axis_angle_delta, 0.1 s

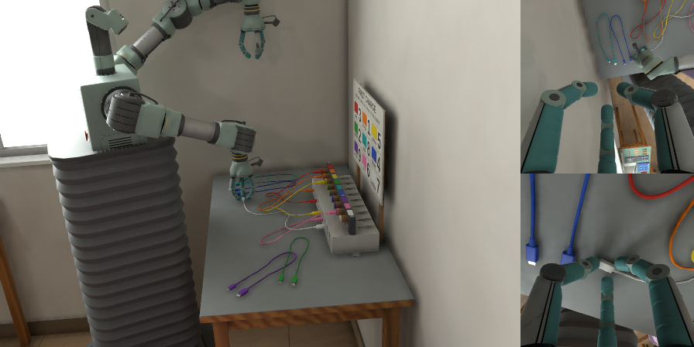R 458 37 20, -1 -3 -100, -29 -96 3, 24, tips 0 -20 147, 17 10 147, -17 10 146. L 600 178 527, 0 0 -100, 0 -100 0, 30, tips 0 23 147, 20 -11 147, -20 -11 147. Camera -118 -1737 902, 32 86 -39, 93 -37 -7

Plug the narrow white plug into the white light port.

right position: 0.0 0.0 -1.0; rotation: 0.52 -0.84 0.12 0.1; gripper: 1.8; thumb: 0.0 0.4 -0.1; index: -0.4 -0.3 -0.2; middle: 0.3 -0.2 -0.1
left position: 0.0 0.0 0.0; rotation: 0.95 -0.29 0.12 0.1; gripper: 3.1; thumb: 0.0 0.0 0.0; index: 0.1 0.0 0.0; middle: 0.0 0.0 0.0
